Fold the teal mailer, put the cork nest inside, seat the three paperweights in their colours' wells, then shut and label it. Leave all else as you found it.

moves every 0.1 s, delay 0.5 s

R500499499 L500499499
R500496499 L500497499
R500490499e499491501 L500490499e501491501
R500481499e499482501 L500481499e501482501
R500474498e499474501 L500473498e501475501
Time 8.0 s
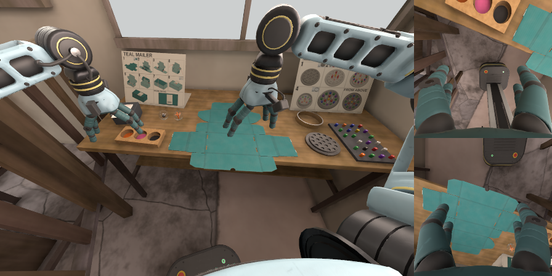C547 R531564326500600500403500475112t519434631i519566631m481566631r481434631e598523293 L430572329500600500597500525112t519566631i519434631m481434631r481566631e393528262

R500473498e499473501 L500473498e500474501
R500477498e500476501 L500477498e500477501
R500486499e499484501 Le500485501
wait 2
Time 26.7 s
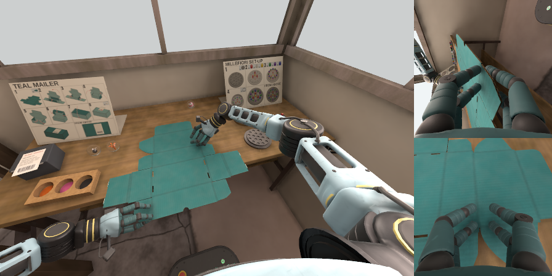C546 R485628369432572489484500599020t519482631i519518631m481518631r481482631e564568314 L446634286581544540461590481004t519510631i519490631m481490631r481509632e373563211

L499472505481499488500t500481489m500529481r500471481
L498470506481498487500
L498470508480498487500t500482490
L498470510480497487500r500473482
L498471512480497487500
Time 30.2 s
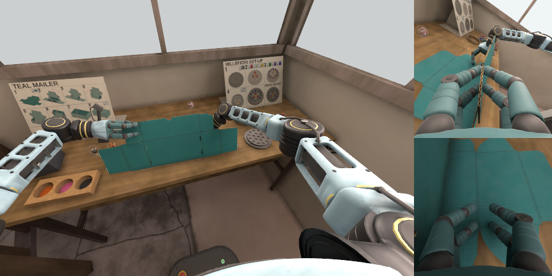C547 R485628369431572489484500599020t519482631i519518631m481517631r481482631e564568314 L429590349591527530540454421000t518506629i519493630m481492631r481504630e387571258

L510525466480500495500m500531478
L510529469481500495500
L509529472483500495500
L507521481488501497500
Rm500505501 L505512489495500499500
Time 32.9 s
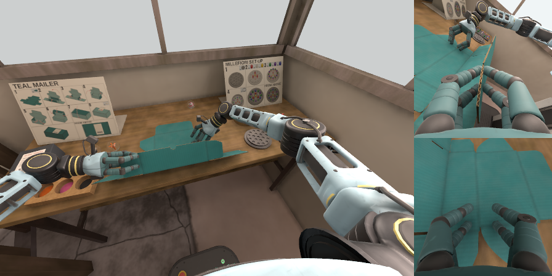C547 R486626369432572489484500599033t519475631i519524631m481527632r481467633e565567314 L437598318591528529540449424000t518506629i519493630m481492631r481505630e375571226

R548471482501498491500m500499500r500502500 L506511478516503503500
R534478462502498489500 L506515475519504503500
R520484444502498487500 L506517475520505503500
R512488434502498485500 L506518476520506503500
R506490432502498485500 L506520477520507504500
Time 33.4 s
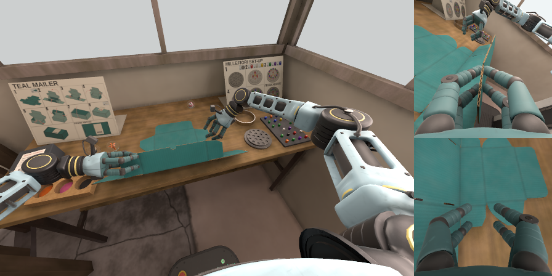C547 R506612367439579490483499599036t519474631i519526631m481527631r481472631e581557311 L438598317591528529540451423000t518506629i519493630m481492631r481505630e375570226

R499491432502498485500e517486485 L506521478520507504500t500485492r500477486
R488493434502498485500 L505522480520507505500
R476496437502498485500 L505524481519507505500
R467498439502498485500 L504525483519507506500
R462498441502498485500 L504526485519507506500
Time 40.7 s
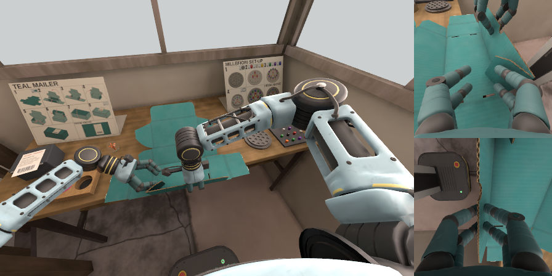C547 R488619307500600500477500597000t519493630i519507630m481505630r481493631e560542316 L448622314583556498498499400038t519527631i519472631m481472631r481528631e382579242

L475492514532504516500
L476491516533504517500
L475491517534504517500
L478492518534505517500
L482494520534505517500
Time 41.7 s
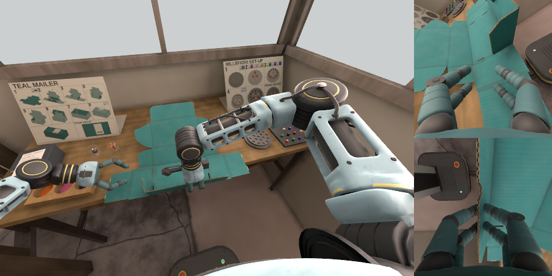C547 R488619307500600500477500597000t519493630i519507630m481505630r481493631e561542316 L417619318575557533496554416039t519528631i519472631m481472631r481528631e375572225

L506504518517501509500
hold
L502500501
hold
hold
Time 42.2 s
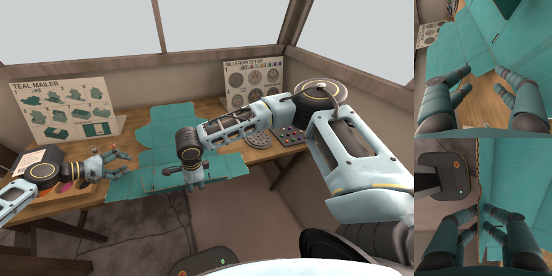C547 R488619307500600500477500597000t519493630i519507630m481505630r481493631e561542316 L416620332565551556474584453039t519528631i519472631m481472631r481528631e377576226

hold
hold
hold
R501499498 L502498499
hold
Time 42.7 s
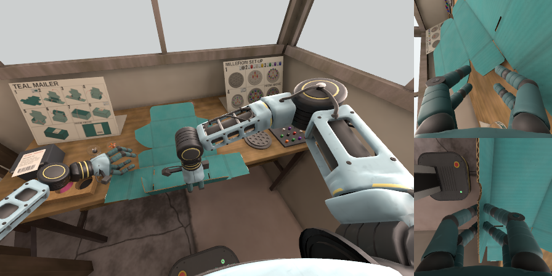C547 R488619307500600500477500597000t519493630i519507630m481505630r481493631e561542316 L417621336562547563467588466039t519528631i519472631m481472631r481528631e378579227

hold
R501500499
hold
Ri500474484m500472481r500531478
L502500501
L508506510500502500500
Rr500530479 L515510519500504500500
L526510520
L532504514500502501500
L528494503497502504500
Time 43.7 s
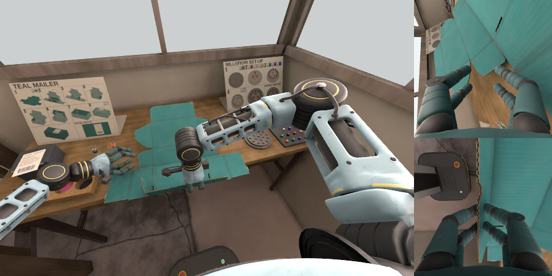C547 R488619307500600501477500597000t519493630i519507630m481505630r481493631e561542316 L418621336562547563467588466039t519528631i519472631m481472631r481528631e378579226

L518486495493503508500t500501500
L513481490488504513500
L511481490486505516500
L511484492485509518500e498477524
L511488494486513519500r500498499
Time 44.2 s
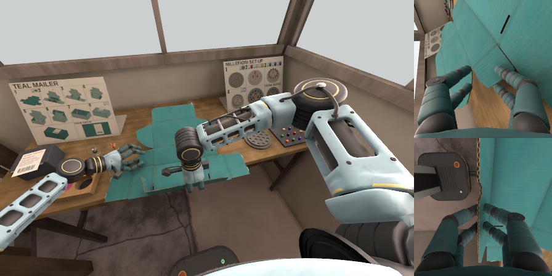C547 R488619307500600500477500597000t519493630i519507630m481505630r481492631e561542316 L425624342564547560466588467038t519527631i519472631m481472631r481528631e382584233

L511490495486516519500
L511492495487517519500r500497499
L511493496489516518500
L512494496491515517500
L512495497492514517500r500496499
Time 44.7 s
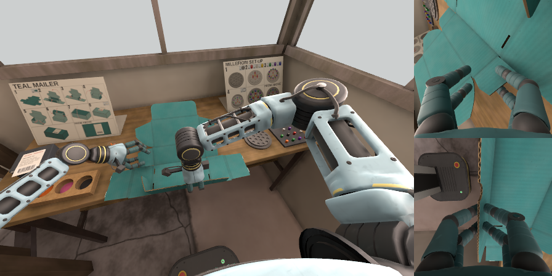C547 R488619307500600500477500597000t519494630i519507630m481505630r481492631e561542316 L431618339557569545446573457040t519528631i519472631m481472631r481530632e380576239

Ri500475485m500473482r500531479 L512496496492514517500
L512499494491517521500
L512501491492519524500
L510501492494516519500r500496500
L506500495497509511500
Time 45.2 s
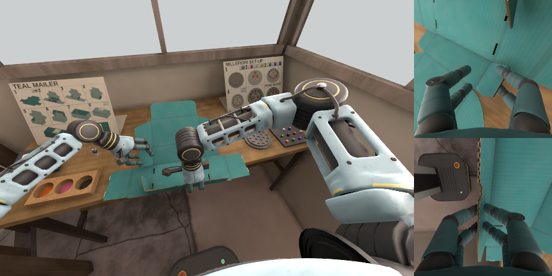C547 R488619307500600500477500597000t519494630i519507630m481505630r481492631e561542316 L435616336543588521421548463040t519528631i519472631m481472631r481529631e384571252

hold
hold
hold
Lt500519500r500494501
Lt500521500r500495502
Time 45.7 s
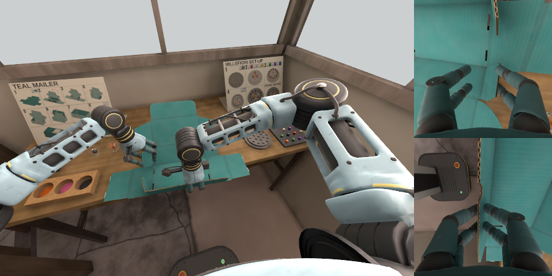C547 R488619307500600500477500597000t519494630i519507630m481505630r481492631e561542315 L438616334519598504404520479039t519528631i519472631m481472631r481528631e391567263

hold
hold
hold
hold
hold
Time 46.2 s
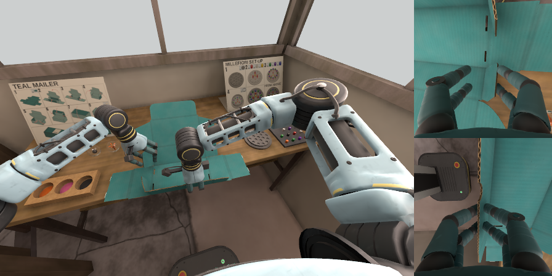C547 R488619307500600500477500597000t519494630i519507630m481505630r481492631e561542316 L438616333517598503404518480048t519537631i519472631m481472631r481526632e392566264

hold
hold
Lr500489498
hold
hold
Lr500494499
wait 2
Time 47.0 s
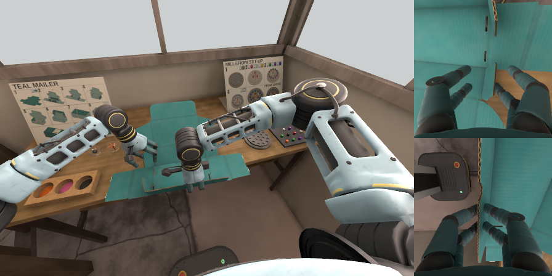C547 R488619307500600500477500597000t519494630i519507630m481505630r481492631e560542316 L438616333517598503404518480060t519548631i519472631m481472631r481525633e392566265

hold
hold
hold
Lm500506501r500500498
Lm500514497r500501499
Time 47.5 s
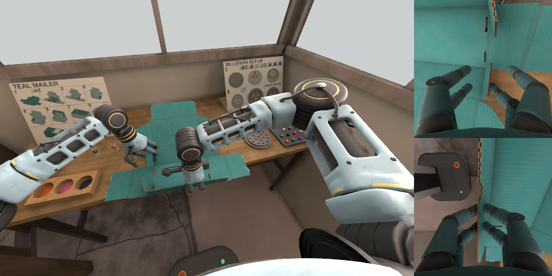C547 R488619307500600500477500597000t519494630i519507630m481505630r481492631e561542316 L438616333517598503404518480060t519548631i519472631m481472631r481517632e392566265

Lr500487496
Lm500513496r500486495
Lm500513495
Lm500513495r500492497
Ri500475486r500532478 Lm500512494
Lm500512493
Lm500512493
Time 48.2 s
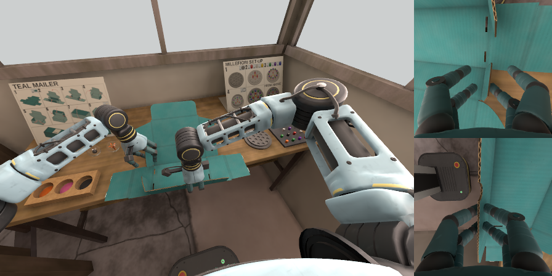C547 R488619307500600500477500597000t519494630i519507630m481505630r481492631e561542316 L438616333517598503404518480060t519548631i519472631m481484629r481514631e392566265

Lm500512493
hold
hold
Lr500493497
hold
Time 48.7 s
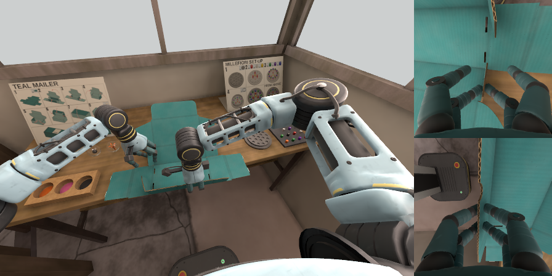C547 R488619307500600500477500597000t519494629i519507630m481505630r481492631e561542316 L438616333517598503404518480060t519548631i519472631m481494625r481509630e392566264

hold
hold
hold
hold
Lm500511493r500487494
hold
hold
Lm500512493
Lr500488495
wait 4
R501500500500504500500 L502499494500500501500
R501500501500508500500 L503499489499500502500
R501499502500508500500r501533477 L504499484499501504500
R501499502 L506500480499501505500
R501498503500503500500i501477486m501471480 L508502478499500506500
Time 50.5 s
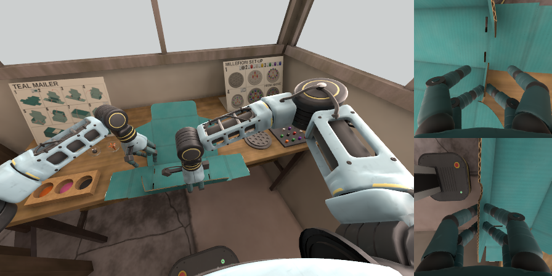C547 R488619307500600500477500597000t519494629i519507630m481505630r481492631e561542316 L438616333517598503404518480060t519548631i519472631m481496625r481510630e392566265

R501499503 L509504476498499506500
R501499504500502500500 L511506476498499506500
R501499504r501530478 L512507478498499506500e500499501
R501499504i501477487m501469479r501529479 L512507481498498505500
R501499503500501500500 L511507485498498505500
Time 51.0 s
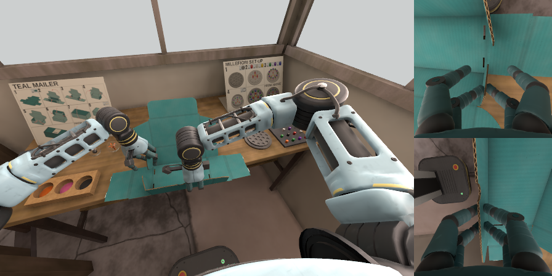C547 R488619307500600500484500599000t519493630i519506630m481507630r481494631e561542316 L440616328513599503403513481060t519549631i519472631m481496624r481511630e391566263

R501499503500500500500 L510506488
L508506491499499503500
hold
hold
Rm500468478r500528480
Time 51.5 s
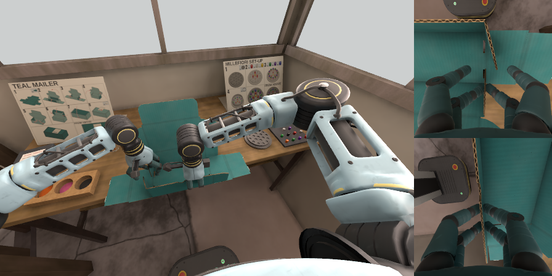C547 R488618309500600500485500599000t518493630i519506630m481508631r481495630e562542316 L444619320504600501402504479060t519549631i519472631m481497624r481511630e390566262

hold
hold
R500500499500502500500 L501499498
R500500498 L502499497
hold
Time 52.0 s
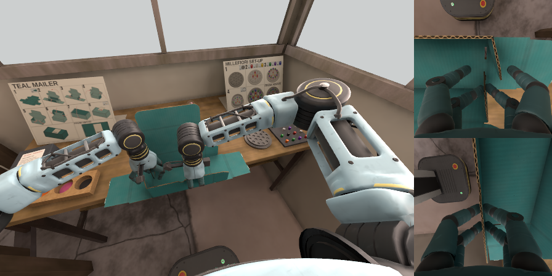C547 R488618310500600500484500599000t518493630i519506630m481508631r481495630e562542315 L446620317500600500403500477060t519549631i519472631m481497624r481511630e391566263

hold
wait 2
R501499499501502500500m500467477r500527481
R501499498501503500500 L501500498
Re500497500
hold
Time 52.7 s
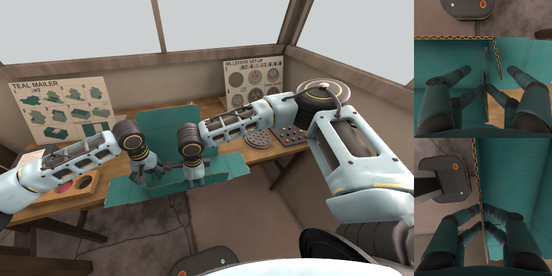C547 R489618309500600500484500599000t518493630i519506630m481508631r481495630e562542315 L446620316500600500403500477060t519549631i519472631m481497624r481511630e391566263

hold
hold
hold
Lt500481500
Lt500479500
Lt500480500
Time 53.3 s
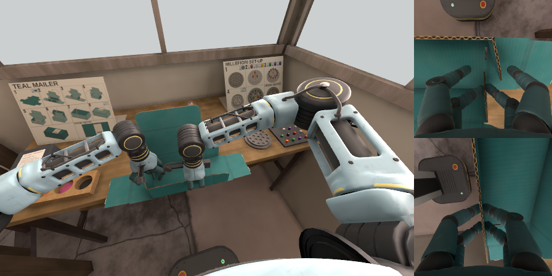C547 R489619309500600500486500599000t518492630i519505630m481508631r481495630e562542315 L446621316500600500403500477060t519549631i519472631m481497624r481511630e391567263

Lt500488500
hold
hold
Ri500479487m500467476r500526482 L501499499
hold
hold
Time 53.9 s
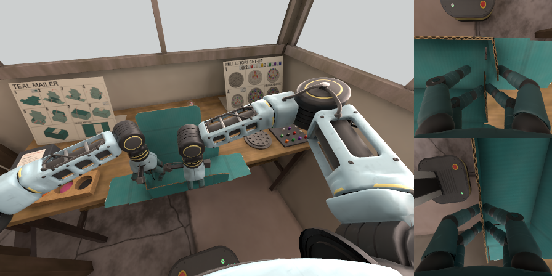C547 R489619309500600500486500599000t518492630i519505630m481508631r481495630e562542315 L446621316500600500403500477040t519528631i519472631m481497624r481511630e391567263

Lt500487500i500506502
Lt500482496i500514497
Lt499480493
Lt499478488i500514496
Lt499480487i500513495
Lt500482488i500513495
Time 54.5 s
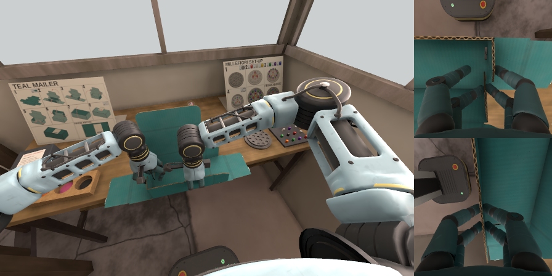C547 R489619309500600500486500599000t518492630i519505630m481508631r481495630e562542315 L446621316500600500403500477035t519523631i519472631m481497624r481511630e391567263

Lt501484490
Rm500466475r500526483 Lt502485492
L501499499
hold
hold
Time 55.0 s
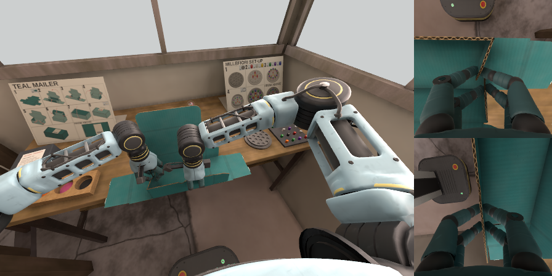C547 R489619309500600500486500599000t518492630i519505630m481508631r481495630e562542315 L446621316500600500403500477000t518500624i519485629m481497624r481511630e391567263

R500500499t500521489i500477486m500464473r500527482 L501500499t500509505i500502500m500492505r500497499
R500501500t500522488i500475485m500463471r500529480 L501500500t500501501i500516494m500505500r500483492
R499500503500501500500t500522487i500475484 L500500502500499500500t500493496i500528487m500517492r500472484
R499499506m500463470 L499500504t500485490i500528485m500524485r500471482
R498498506 L499501504t500484490i500524487m500524484r500473483
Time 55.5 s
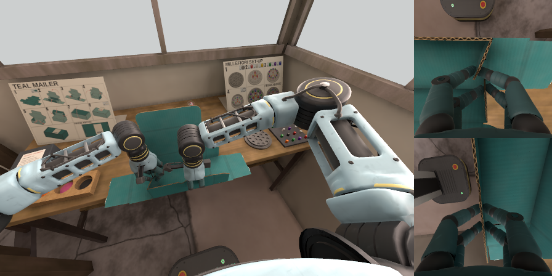C547 R489619309500600500486500599000t518492630i519505630m481508631r481495630e562542315 L446621316500600500403500478000t519496624i519482629m481497624r481511630e390567263

R499499504500501500500 L500502502
hold
hold
hold
Rt500512494i500487493m500479487r500516491 L501504500
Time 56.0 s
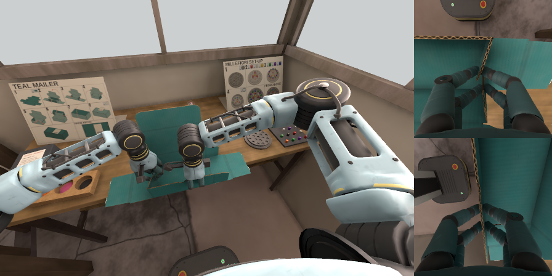C547 R489619310500600500485500599000t518493630i519505630m481508631r481495630e562542316 L446621317500600500403500477000t519501627i519487629m481495627r481508629e391567263

R500500500t500501500i500501500m500501500r500501500 L501506499t500484490i500523488m500524484r500474484
Rt500498500i500502500m500502500r500498500
R500499500t500496500i500504500m500504500r500496500
Rt500490500i500511500m500508500r500488500
Rt500488500i500511500m500509500r500487500 Lt501485490i500524488m500524483
Rt500493500m500506500r500490500
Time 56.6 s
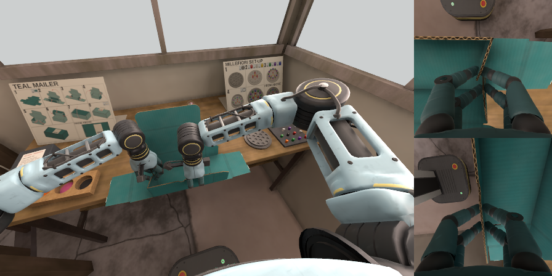C547 R488619310500600500485500599000t518492630i519506631m481508631r481495630e561542316 L445621318500600500403500477000t518500627i519487629m481495627r481508629e391567264

Rt500498501
Rr500499500
Lt501485489m500525482r500475485
hold
hold
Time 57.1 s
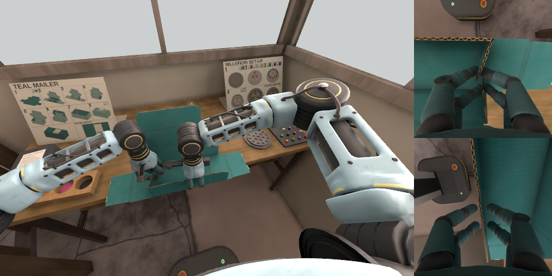C547 R488619311500600500486500599019t518481630i519516631m481517631r481484631e561542316 L446621318500600500403500477000t518500626i519486629m481495627r481508629e391567264

R499499500
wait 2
Li500523489r500475486
hold
Lm500525481
hold
R510501502499499505500 L500507500
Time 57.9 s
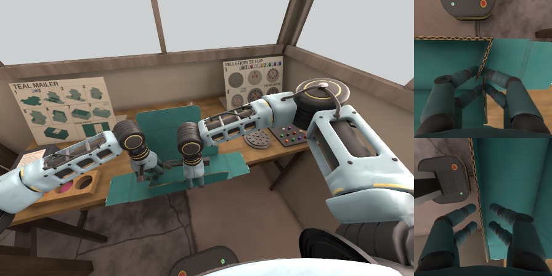C547 R488619311500600500486500599022t518481631i519519631m481519631r481481631e561542316 L446621318500600500403500477000t519500626i519486629m481496626r481508629e391567264

R527502506497498514500 L500508500
R544503510495497523500 L500509500
R553504512494497527500e599519463 L501509500t500488493i500528484m500521486r500471480
R554505512494496529500e594519450
R553505512494496529500
R552505512494496528500
R552505513494497528500
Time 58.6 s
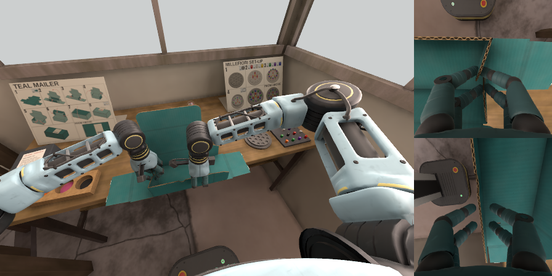C546 R493619312491600498485500599022t518481631i519519631m481519631r481481631e568543315 L446621318501600500403501477000t519500626i519486629m481496626r481509630e391567264

R542504515495497525500
R524503519497498521500
R504502522498498512500
R491500523499497504500
R484499522501496497500
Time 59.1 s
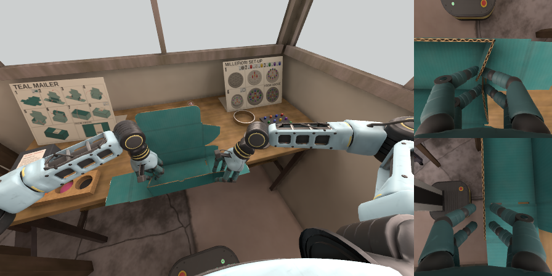C546 R514621317451586488479501598022t518481631i519519631m481519631r481481631e605551295 L445622318500600500403500477000t518500626i519487628m481495626r481508629e391567264

R480498521502495495500
R475498517503495493500t501501499
R471498513503495492500e473493530
R466497508503495492500
R463497503503494491500
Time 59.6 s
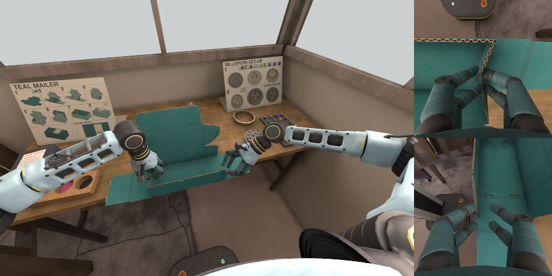C546 R521621325434573482475500597022t518480631i519519631m481519631r481481631e611555286 L445622318500600500403500477000t518500626i519487628m481495626r481508629e390567265

R463497496504494491500
R465498488504494491500
R473498485504495493500
R483499489t500501501
R501500500500500502500
